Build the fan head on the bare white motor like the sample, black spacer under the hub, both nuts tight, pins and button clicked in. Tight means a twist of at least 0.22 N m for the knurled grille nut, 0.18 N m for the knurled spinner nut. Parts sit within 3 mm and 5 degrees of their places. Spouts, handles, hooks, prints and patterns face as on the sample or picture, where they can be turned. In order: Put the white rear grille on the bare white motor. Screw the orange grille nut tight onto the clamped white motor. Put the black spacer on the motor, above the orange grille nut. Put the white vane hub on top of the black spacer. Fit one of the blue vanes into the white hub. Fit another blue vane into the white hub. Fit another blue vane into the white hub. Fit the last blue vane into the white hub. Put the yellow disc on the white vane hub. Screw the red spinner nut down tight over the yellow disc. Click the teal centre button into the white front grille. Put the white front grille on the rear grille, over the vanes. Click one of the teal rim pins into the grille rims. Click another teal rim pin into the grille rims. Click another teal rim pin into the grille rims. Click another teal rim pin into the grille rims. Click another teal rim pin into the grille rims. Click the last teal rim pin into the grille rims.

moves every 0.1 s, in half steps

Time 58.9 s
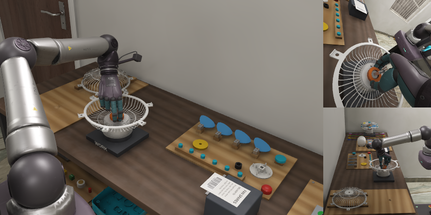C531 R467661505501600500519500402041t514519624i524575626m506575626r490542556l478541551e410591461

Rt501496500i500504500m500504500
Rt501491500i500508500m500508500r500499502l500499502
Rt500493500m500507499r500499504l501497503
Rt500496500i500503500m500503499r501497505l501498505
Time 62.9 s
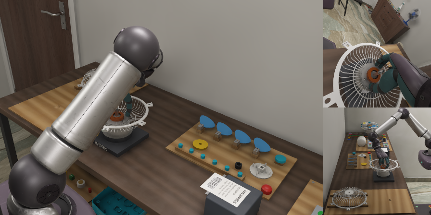C531 R467660505499600500400499497057t515511624i524582626m506583625r490540566l478539559e490572430

hold
hold
hold
Rt500502500i500499500m500499500
Rt500505500i500495500m500495500
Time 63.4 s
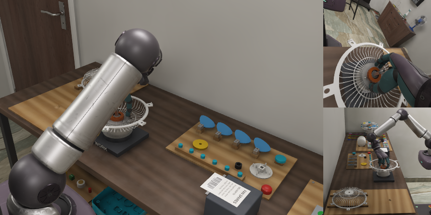C531 R467661505500600499401500489055t515512624i524582626m506582625r490540566l478539559e490573432

Rt500505500
Rt500505500i500495500m500495500
Rt500504500i500494500m500496500
Rt500504500i500494500m500496500
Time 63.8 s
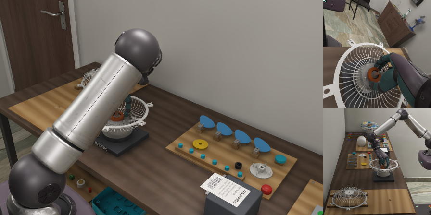C531 R467661505500600499401500490043t515518624i524575626m506577625r490540566l478539559e490573432

Rt500504500i500497500m500499500
Rt500499500
Rt501508499i499494499m500496499r500500499
Rt501516497i499490498m500492498r500500497l501500498
Rt502521495i499488497m500490497
R501498497502516499500i499488497r500500497l501501497
R499498498502540499500t502521495i498486497m500490497r500500497
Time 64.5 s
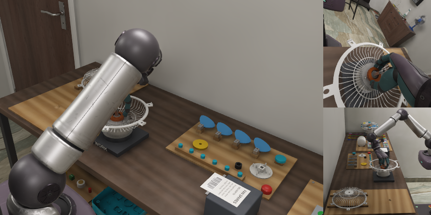C531 R467661505500600499401500490039t515520624i524573625m506575625r490540563l479539557e490573431

R498498496500572500500m500490498r500500497l501500498
R498498496501600502500r500500497l500500498
R501498497501620502500l500500498
R501498497500628500500i498488498r500501497l500500498
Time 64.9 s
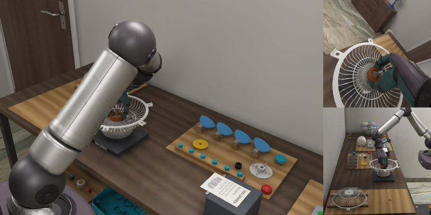C531 R467661505500600500408500540038t515520624i524573625m506573625r490540560l479540554e487564422

R501500497500630500500
R501500497502630499500r500501498l500501498
R501500497502622499500
R500500496502606499500
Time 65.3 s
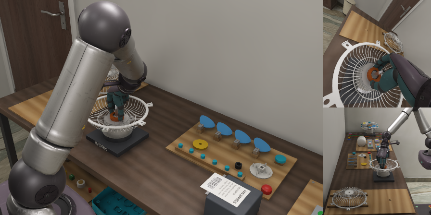C531 R467661505500600499460500591038t514520624i524573626m506574625r490541557l478541552e473553414

R500500496502590499500r499501499l500501499
R499500498502578499500
R499500498499566498500
R499500498499556498500e400490521
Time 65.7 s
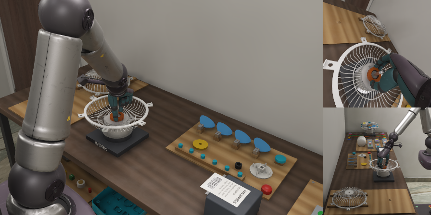C531 R467661505499600500503500600038t514520624i524573626m506574625r490542556l478542551e455548415

R499500498499550498500
R499500498500548500500
R499500498500548500500e397506525
R499500498499550498500
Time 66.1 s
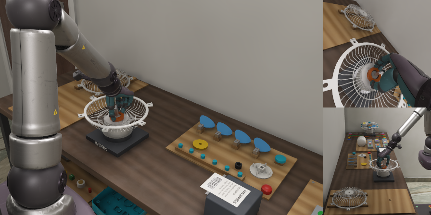C531 R467661505499600500532500595038t514520624i524573626m506574625r490542556l478542551e439548418

R499500498499554498500e386520529
R499500498498558496500e384526530
R499500498498560496500
R501500497498572496500t505522495i499487497r500501499
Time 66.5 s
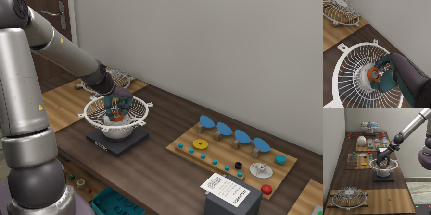C531 R467661505499600500564500577038t514520624i524573626m506574625r490542556l478542551e421551422

R501500497498594496500
R499500498499614498500
R497500499499626498500
R497500499499630498500
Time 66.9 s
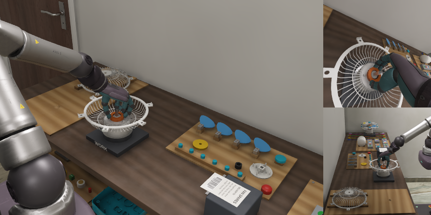C531 R467661505499600501596501528038t516519624i525572626m506573625r490543556l478542551e399564430

R497500499496632497500
R498500501497632499500
R498500501497632499500
R499500498497632499500
